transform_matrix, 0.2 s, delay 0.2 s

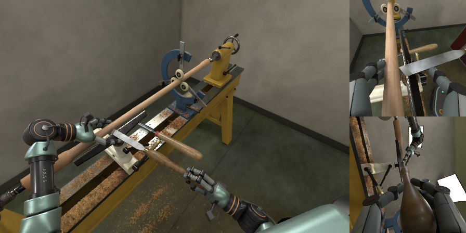R 348 -137 1114, 74 65 15, -7 -15 99, 12, tips 0 -15 143, 12 13 145, -12 16 145. L 602 98 1136, 30 -73 -62, -94 -35 -5, 90, tips 0 54 146, 12 -53 147, -12 -54 146. Base. Head -17 46. Camera 129 -24 1659, 66 -20 -72, -29 -96 0
right matrix: -0.667 -0.069 0.742 0.348 0.742 -0.148 0.654 -0.137 0.064 0.987 0.150 1.114; gripper: 0.012; thumb: 0.000 -0.015 0.143; index: 0.012 0.013 0.145; middle: -0.012 0.016 0.145
left matrix: 0.175 -0.937 0.304 0.602 -0.594 -0.346 -0.726 0.098 0.785 -0.054 -0.617 1.136; gripper: 0.090; thumb: 0.000 0.054 0.146; index: 0.012 -0.053 0.147; middle: -0.012 -0.054 0.146
base: 0.000 0.000 0.000
head: -0.299 0.801

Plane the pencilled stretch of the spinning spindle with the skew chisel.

right matrix: -0.667 -0.070 0.742 0.351 0.742 -0.149 0.653 -0.137 0.064 0.986 0.152 1.115; gripper: 0.000; thumb: 0.000 0.005 0.135; index: 0.012 0.000 0.140; middle: -0.012 -0.004 0.137
left matrix: 0.186 -0.938 0.291 0.601 -0.593 -0.343 -0.728 0.097 0.783 -0.037 -0.620 1.133; gripper: 0.075; index: 0.012 -0.050 0.147; middle: -0.012 -0.044 0.147
